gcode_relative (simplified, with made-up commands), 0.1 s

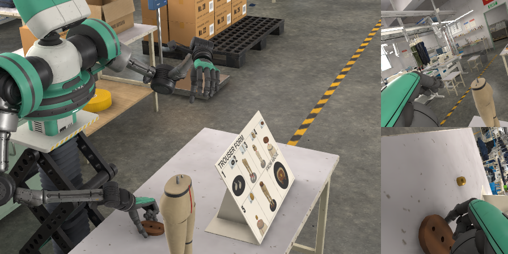R 376 -46 15, 42 7 -90, -15 99 0, 46, tips 15 5 124, 15 89 125, 6 43 74, -10 40 66, -21 39 60. L 505 72 462, 12 -62 -78, -61 57 -55, 96, tips 15 12 123, 21 -106 124, 4 -106 125, -13 -107 122, -28 -104 102. Base. Camera 1194 -1230 1103, -43 78 -45, 88 47 -3

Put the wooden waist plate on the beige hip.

T1 G91 G1 X0.0 Y0.0 Z0.0 A0.0 B0.0 C0.0 S39.5
T1 M100 (thumb) 0.0 1.8 0.0
T1 M100 (index) 0.0 -1.6 0.0
